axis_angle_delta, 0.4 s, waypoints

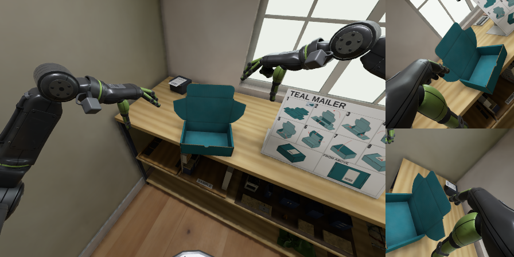R 546 -233 1193, 21 17 -96, 75 60 27, 96, tips 15 -12 123, 23 104 125, 6 106 125, -9 40 67, -21 39 60. L 501 145 1126, 17 -20 -97, -64 72 -26, 96, tips 15 12 123, 21 -106 124, 4 -106 125, -12 -107 122, -27 -101 104. Base. Camera 106 -1 1440, 72 -3 -70, -4 -100 0

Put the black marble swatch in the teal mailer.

right position: 0.0 0.0 0.0; rotation: -0.91 -0.03 0.40 0.1; thumb: 0.1 0.1 0.0; index: 0.0 0.1 0.0; middle: 0.0 -0.1 0.0; ring: 0.0 0.0 0.0; little: 0.0 0.0 0.0
left position: 0.0 0.0 0.0; rotation: 0.76 -0.50 0.42 0.1; thumb: 0.0 0.0 0.0; index: 0.0 0.0 -0.1; middle: 0.0 0.0 0.0; ring: 0.0 0.0 0.0; little: -0.1 -0.3 -0.2
base: -1.4 -9.5 7.3
